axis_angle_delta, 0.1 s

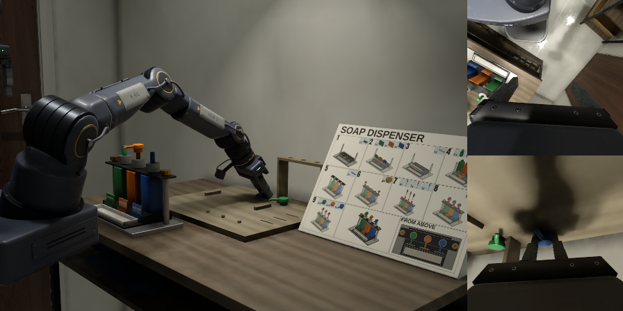R 755 -389 814, 44 -36 -82, 64 77 0, 28. L 311 230 1123, 0 0 -100, 0 100 0, 110. Base. Camera -790 -903 1192, 92 37 -16, 37 -93 0

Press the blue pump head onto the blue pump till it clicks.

right position: 0.0 0.1 0.1; gripper: 1.9
base: 0.0 0.0 0.0
